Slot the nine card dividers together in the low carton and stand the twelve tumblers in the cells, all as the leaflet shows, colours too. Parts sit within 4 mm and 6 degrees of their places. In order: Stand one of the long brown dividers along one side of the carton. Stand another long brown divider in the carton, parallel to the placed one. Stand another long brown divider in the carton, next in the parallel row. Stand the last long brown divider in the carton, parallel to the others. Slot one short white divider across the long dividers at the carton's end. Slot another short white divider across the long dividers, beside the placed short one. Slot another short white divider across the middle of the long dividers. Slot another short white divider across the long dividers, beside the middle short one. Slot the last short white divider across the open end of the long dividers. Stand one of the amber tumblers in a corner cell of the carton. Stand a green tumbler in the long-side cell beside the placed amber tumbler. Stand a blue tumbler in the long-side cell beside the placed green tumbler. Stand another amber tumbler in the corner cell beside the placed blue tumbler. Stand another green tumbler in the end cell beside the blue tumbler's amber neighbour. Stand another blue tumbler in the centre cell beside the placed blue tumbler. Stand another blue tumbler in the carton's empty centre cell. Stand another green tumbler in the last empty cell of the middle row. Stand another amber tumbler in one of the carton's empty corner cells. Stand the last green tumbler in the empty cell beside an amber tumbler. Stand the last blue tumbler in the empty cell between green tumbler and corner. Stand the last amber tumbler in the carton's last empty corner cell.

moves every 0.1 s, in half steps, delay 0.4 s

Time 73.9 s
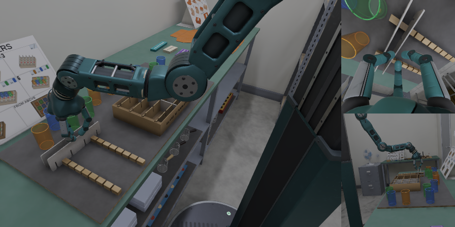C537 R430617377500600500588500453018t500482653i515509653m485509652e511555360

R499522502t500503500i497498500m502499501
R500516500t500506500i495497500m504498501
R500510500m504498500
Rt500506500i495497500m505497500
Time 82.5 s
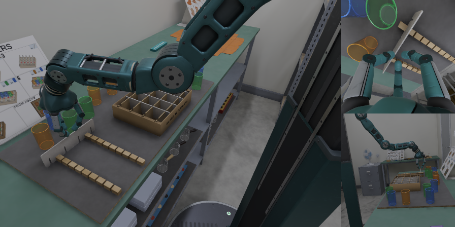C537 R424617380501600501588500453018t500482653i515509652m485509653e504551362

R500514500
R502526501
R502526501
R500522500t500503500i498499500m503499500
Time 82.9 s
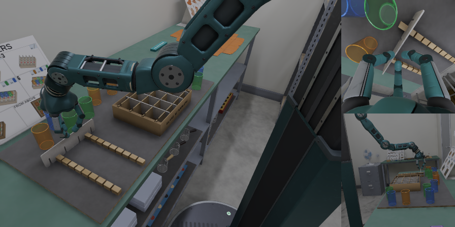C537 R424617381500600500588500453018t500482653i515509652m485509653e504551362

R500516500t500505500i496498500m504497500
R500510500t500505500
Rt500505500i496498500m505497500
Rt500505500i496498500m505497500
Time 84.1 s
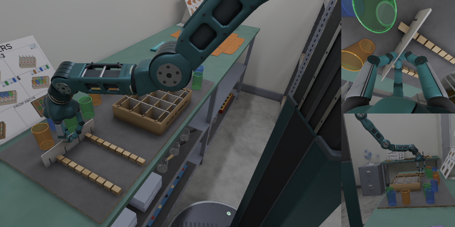C537 R424624381500600500588500453005t500487653i508505654m491505653e503550362

R528468519502538501500i486491490m515491490
R538482526502548501500t500515492i486491490
R541488528502554501500i486491490m515491490
R544492531502556501500
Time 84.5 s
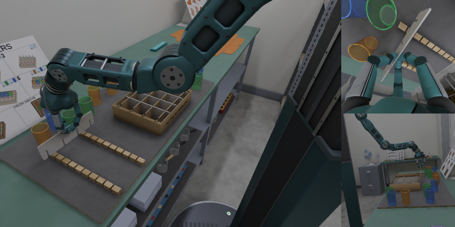C537 R424614381500600500587500452001t500489653i507504652m493504652e505552362

R548492533502556501500i487491490m515490490
R552494537503556500500i487491490m515490490
R557496540503556500500i487491490m515490490
R563498542503554500500i487490491m514490490
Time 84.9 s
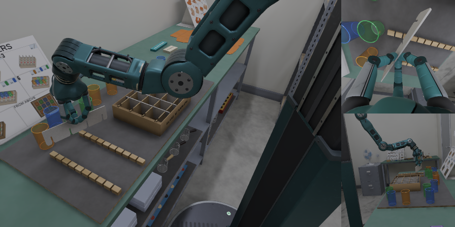C537 R432609386499600501567502426000t500490653i506504652m494504652e509554362

R565498543503554500500i487490491m514490490
R560500540502552501500i487490491m514490490
R555500536502552501500i487490491m514490490
R555500536503554500500i488490491m514490490
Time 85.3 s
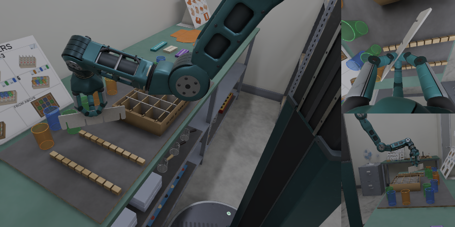C537 R443607394498600503530504405000t500490653i506504652m494504652e514556362

R556500539503554500500i488490491m514489490
R563500542501548498500i488490491m514489490
R566500545500540500500i488489491m514489490
R555500536500526500500i488489491m514489490
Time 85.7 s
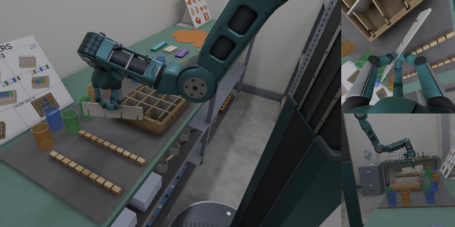C537 R456607403498600505491505401000t500490653i507504652m494504652e519558364

R538500526i488489491m514489490
R519500512501502498500i488489491m514489490
Ri485491490m516491490
R498500499
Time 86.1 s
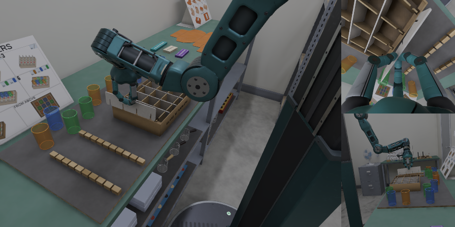C537 R470607412500600506456505410000t500490653i507504652m494504652e522559367

hold
hold
hold
R499510502500500497500
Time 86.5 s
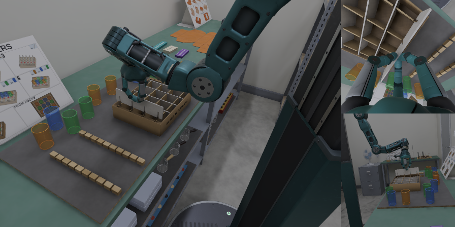C537 R475607415500600506452506413000t500490653i507504652m494504652e525560367

R497518500498500496500
R497522500498500496500
R499524502
R499530502
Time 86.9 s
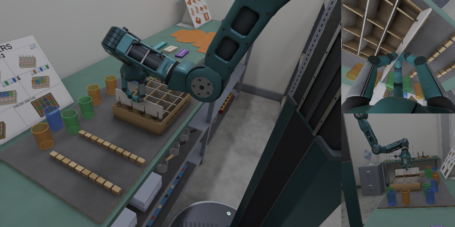C537 R475607415500600507452506413000t500489653i506504652m494504652e525560367

R500536500
R500534500
R500528500
R500516500
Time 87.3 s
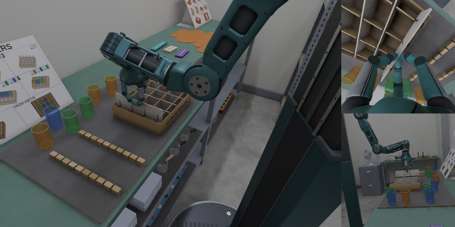C537 R474612415503600506452506413000t500489653i506504652m494504652e523559368

hold
hold
hold
hold
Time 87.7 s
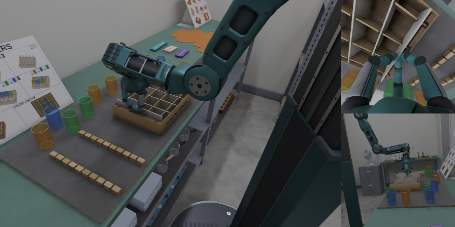C537 R474619415503600506452506413000t500489653i506504652m494504652e523559368

Rt500508496i492495495m508495495
R500498500t500501500i499500500m501500500
Rt500499500i501500500m499500500
R500496500t500499500i501501500m499501500
